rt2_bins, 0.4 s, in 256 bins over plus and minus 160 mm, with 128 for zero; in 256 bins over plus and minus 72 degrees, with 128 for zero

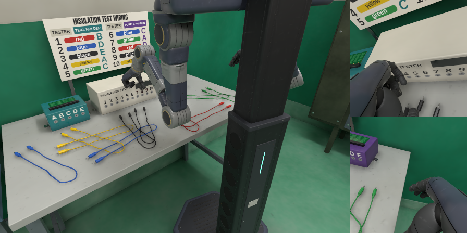R 444 -337 154, -4 40 -91, 100 9 0, 96, tips 15 -12 123, 21 106 124, 4 106 125, -13 107 122, -28 104 102. L 431 290 128, 13 -15 -98, -74 -67 0, 30, tips 16 -14 109, 16 -75 108, 6 -43 74, -10 -40 66, -21 -39 60. Base. Camera -575 468 532, 81 -31 -50, -38 -93 -3

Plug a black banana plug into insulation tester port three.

0 128 128 128 128 128 128 0 128 128 128 128 128 128 128 128 128 128 128 128 128 128 128 98 154 91 119 118 181 212 128 123 127 128 131 127 128 128 128 128 128 128 128 128 128 128 128 128
